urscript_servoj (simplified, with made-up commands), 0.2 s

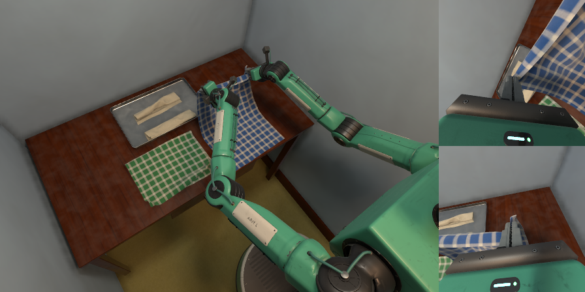R joints 48 9 -24 62 8 -56 21, 894 -208 1057, 77 0 -64, -1 -100 -1, 3. L joints 61 7 -59 55 12 -53 -24, 894 51 1065, 81 -2 -58, -57 -25 -78, 2. Torso joints 810. Base. Camera 248 516 1996, 36 -34 -87, -57 -82 9
right: servoj([0.8420, 0.1591, -0.4249, 1.0760, 0.1482, -0.9767, 0.3619])
right: rq_move(249)
left: servoj([1.0610, 0.1135, -1.0325, 0.9629, 0.2028, -0.9181, -0.4134])
left: rq_move(251)
set_torso([0.810])
set_base([0.000, 0.000, 0.0000])

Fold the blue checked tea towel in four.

right: servoj([0.8302, 0.1608, -0.4246, 1.0745, 0.1533, -0.9808, 0.3588])
right: rq_move(255)
left: servoj([1.0500, 0.1184, -1.0329, 0.9720, 0.2264, -0.9280, -0.4314])
left: rq_move(255)
